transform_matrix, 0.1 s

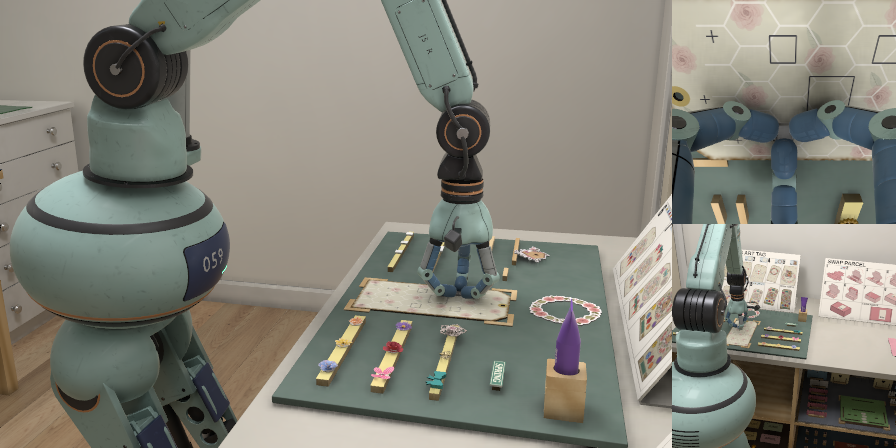R 466 36 13, 0 0 -100, -87 49 0, 9, tips 0 -13 132, 12 6 132, -10 6 132. Base. Camera 588 -985 446, -28 91 -30, 96 28 -2
matrix: -0.493 -0.870 0.003 0.466 -0.870 0.493 0.000 0.036 -0.002 -0.003 -1.000 0.013; gripper: 0.009; thumb: 0.000 -0.013 0.132; index: 0.012 0.006 0.132; middle: -0.010 0.006 0.132
base: 0.000 0.000 0.000

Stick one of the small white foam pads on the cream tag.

matrix: -0.493 -0.870 0.003 0.467 -0.870 0.493 0.000 0.038 -0.002 -0.003 -1.000 0.013; gripper: 0.000; thumb: 0.000 -0.012 0.131; index: 0.008 0.004 0.130; middle: -0.009 0.005 0.131
